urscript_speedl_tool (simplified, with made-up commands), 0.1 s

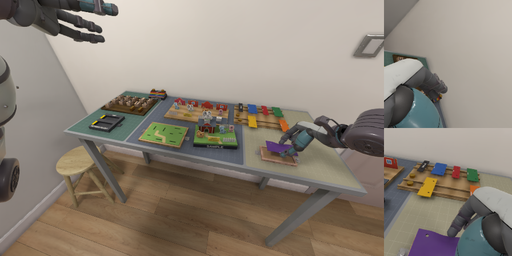R 360 399 388, -36 92 14, 38 1 93, 31, tips 22 23 153, 22 94 154, 9 54 87. L -227 9 444, 72 21 66, 69 -33 -64, 119, tips 21 14 152, 30 -130 154, 6 -130 154. Base. Camera 455, 0 62 79, 100 0 0

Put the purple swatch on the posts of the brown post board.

right: speedl(in_tool([-0.013, -0.002, 0.017, 0.15, -0.15, -0.04]), a=5)
right: rq_move(220)
right: set_thumb([0.000, 0.000, 0.000])
right: set_index([0.000, 0.000, 0.000])
right: set_middle([0.000, 0.000, 0.000])
left: speedl(in_tool([0.000, 0.000, 0.000, 0.00, 0.00, 0.00]), a=5)
left: rq_move(0)
left: set_thumb([0.000, 0.000, 0.000])
left: set_index([0.000, 0.000, 0.000])
left: set_middle([0.000, 0.000, 0.000])
set_base([0.000, 0.000, 0.00])
